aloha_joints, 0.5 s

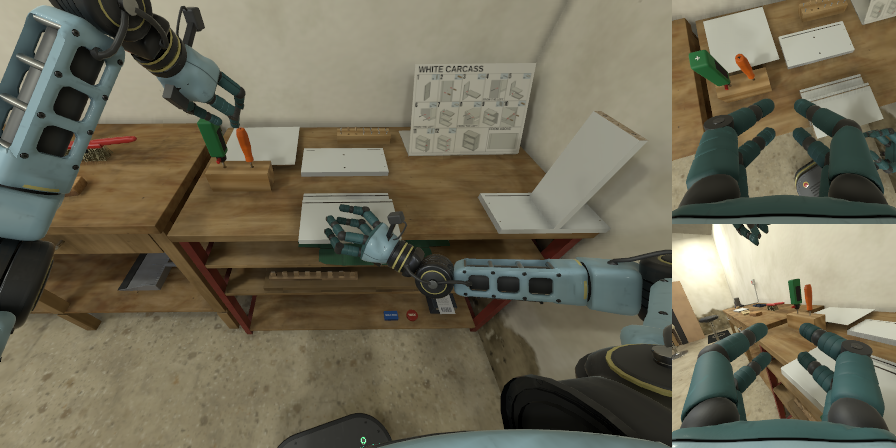R joints 41 72 -80 124 -90 -31 -113, 485 -126 142, 76 65 8, 65 -74 -15, 32, tips 19 -24 131, 19 24 130, -19 24 131, -19 -23 130. L joints 84 13 -44 73 -123 93 -77, 639 45 331, 52 -31 -79, -52 -86 0, 20, tips 19 18 131, 19 -18 131, -19 -18 131, -19 18 131. Torso joints 682. Base. Head -16 48. Camera 130 -23 540, 65 -18 -74, -27 -96 0
[1.473, 0.233, -0.776, 1.269, -2.154, 1.624, -1.335, 0.18, 0.019, 0.018, 0.131, 0.019, -0.018, 0.131, -0.019, -0.018, 0.131, -0.019, 0.018, 0.131, 0.718, 1.262, -1.401, 2.169, -1.577, -0.540, -1.970, 0.29, 0.019, -0.024, 0.131, 0.019, 0.024, 0.130, -0.019, 0.024, 0.131, -0.019, -0.023, 0.130, 0.682, 0.000, 0.000, 0.000, -0.275, 0.831]

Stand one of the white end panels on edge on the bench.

[1.473, 0.233, -0.776, 1.269, -2.154, 1.623, -1.335, 0.18, 0.019, 0.018, 0.131, 0.019, -0.017, 0.132, -0.019, -0.018, 0.131, -0.019, 0.019, 0.131, 0.408, 0.955, -1.397, 2.136, -1.363, -1.170, -1.926, 0.32, 0.019, -0.025, 0.131, 0.019, 0.026, 0.131, -0.019, 0.026, 0.131, -0.019, -0.026, 0.131, 0.682, 0.000, 0.000, 0.000, -0.274, 0.831]
